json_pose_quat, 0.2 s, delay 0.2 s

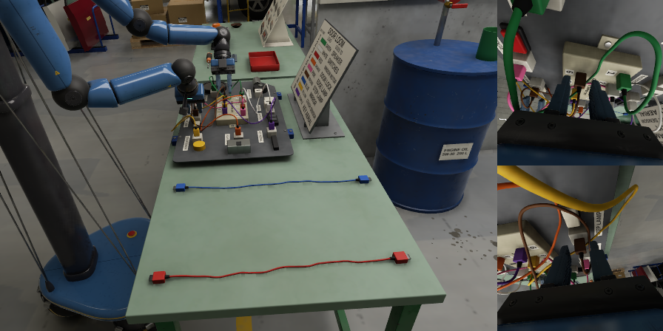R 468 26 87, 8 56 -83, -99 13 -1, 32. L 596 164 87, -8 -59 -81, 99 -13 0, 32. Base. Camera 471 -1176 634, 13 82 -56, 98 -18 -4
{"right": {"position": [0.468, 0.026, 0.087], "rotation": [0.223, -0.632, 0.717, 0.192], "gripper": 0.032}, "left": {"position": [0.596, 0.164, 0.087], "rotation": [0.205, 0.714, 0.627, -0.236], "gripper": 0.032}, "base": [0.000, 0.000, 0.000]}

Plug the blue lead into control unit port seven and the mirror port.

{"right": {"position": [0.466, 0.016, 0.127], "rotation": [0.159, -0.664, 0.722, 0.114]}, "left": {"position": [0.598, 0.159, 0.128], "rotation": [0.129, 0.750, 0.630, -0.157]}}
